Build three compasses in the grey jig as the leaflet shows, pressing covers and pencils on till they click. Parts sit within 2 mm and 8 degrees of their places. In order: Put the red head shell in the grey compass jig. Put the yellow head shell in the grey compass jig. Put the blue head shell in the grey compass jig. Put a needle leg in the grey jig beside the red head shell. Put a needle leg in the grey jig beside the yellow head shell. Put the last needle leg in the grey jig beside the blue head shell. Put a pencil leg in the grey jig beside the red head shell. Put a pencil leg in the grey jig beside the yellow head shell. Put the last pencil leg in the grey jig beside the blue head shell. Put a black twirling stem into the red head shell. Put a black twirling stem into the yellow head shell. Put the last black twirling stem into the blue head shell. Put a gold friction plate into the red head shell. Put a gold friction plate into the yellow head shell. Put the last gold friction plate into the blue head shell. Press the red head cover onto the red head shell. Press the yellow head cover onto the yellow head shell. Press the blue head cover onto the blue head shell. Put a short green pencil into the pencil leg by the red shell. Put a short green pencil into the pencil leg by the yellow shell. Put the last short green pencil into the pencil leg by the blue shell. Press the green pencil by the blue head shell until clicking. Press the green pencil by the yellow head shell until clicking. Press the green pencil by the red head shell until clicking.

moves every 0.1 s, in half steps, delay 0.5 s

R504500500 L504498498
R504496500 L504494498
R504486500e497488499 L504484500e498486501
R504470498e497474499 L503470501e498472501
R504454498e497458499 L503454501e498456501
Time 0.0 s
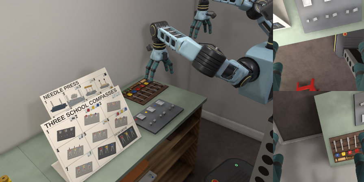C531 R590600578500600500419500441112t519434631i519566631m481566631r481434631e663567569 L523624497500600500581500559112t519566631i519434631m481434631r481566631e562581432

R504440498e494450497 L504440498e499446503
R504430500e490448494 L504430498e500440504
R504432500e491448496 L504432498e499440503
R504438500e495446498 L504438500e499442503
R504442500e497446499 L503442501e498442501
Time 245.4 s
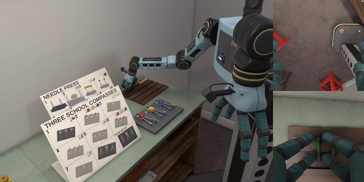C531 R474694589470593523560500580010t519487631i519513631m481513631r481487631e564633559 L554588345500600500482500598112t519566631i519434631m481434631r481566631e630546352

R502500499
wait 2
R502502499
R502508499
R502512499
R502516499
R502514499
R503512500
hold
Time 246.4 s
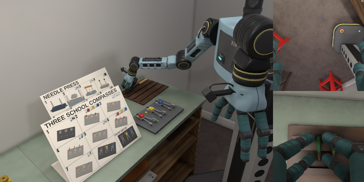C531 R474694588470593523560500580009t519487631i519513631m481513631r481487631e564633559 L554588345500600500482500598112t519566631i519434631m481434631r481566631e630546352

R501504502
hold
Rt500504500i500495500m500496500r500504500
hold
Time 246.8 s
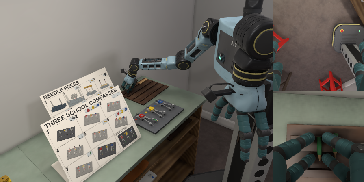C531 R474696588470593523560500580009t519487631i519513631m481513631r481487631e564633558 L554588345500600500482500598112t519566631i519434631m481434631r481566631e630546352

Rt500504500i500495500m500495500r500504500
Rt500504500i500495500m500495500r500505500
Rt500504500i500496500m500495500r500505500
Rt500504500m500496500r500505500
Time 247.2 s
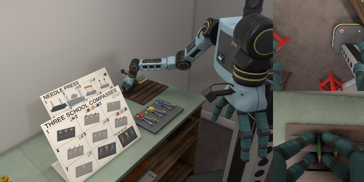C531 R474697588470593523560500580009t519487631i519513631m481513631r481487631e563633558 L555588345500600500482500598112t519566631i519434631m481434631r481566631e630546352

R503500503t500501500i500497499m500498499r500503499
R503496503t500502498i500494497m500495497r500506497
R503490503
R503474500t500504498i500493497m500494497r500507497
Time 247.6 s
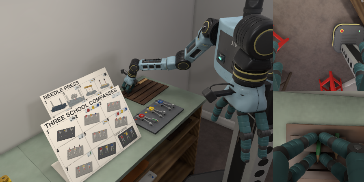C531 R474697588470593522560500580000t519492631i519507631m481508631r481489631e563633558 L554588345500600500482500598112t519566631i519434631m481434631r481566631e630546352

R505460496t500504499m500494498
R510456490r500507498
R516460485
R514474486
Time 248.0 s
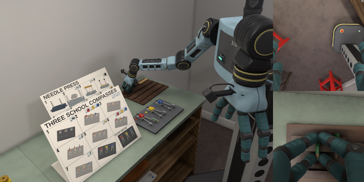C531 R474697588470593522560500580000t519493631i519506632m481507631r481490632e563633558 L554588345500600500482500598112t519566631i519434631m481434631r481566631e630546352

hold
Rt500503499
hold
hold
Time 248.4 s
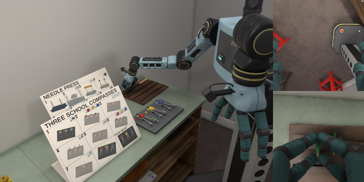C531 R474692587470593523560500580000t519493631i519506631m481507631r481491631e565633559 L554588345500600500482500598112t519566631i519434631m481434631r481566631e630546352

R511492491i500494498
R521484478
R542482453i500495498
R560484431
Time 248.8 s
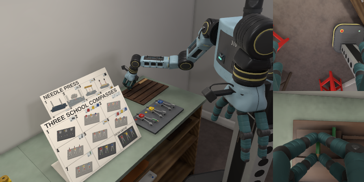C531 R476689586470593523560499580000t519493631i519506631m481507631r481491632e567634559 L554588345500600500482500598112t519566631i519434631m481434631r481566631e630546352

R579490410500498500500t500502498e581528491
R589496397
R594500390499496498500t500502499
R594502387
R595500386e584518473
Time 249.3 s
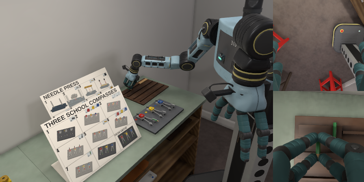C531 R478687583470593523560500580000t519493631i519506631m481507631r481492632e570635559 L554588345500600500482500598112t519566631i519434631m481434631r481566631e630546352

R597500388499498498500e581512473
R597500388499496498500e578508472
R595502389e576506469
R597502388e572504467
